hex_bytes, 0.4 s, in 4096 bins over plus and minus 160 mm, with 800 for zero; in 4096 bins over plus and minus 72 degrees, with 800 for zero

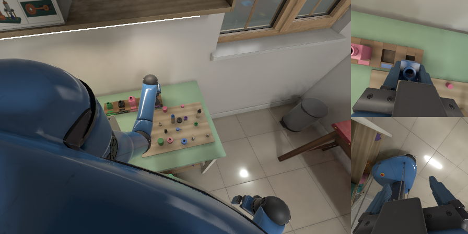R 304 760 -13, 0 100 0, 82 0 -57, 94. L -144 766 626, -8 92 39, 98 0 21, 43. Base. Head 30 59. Camera 891, 0 86 51, 100 0 0

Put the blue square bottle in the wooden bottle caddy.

8008008008008008000008B54ED8C6800800800A42800800800800800
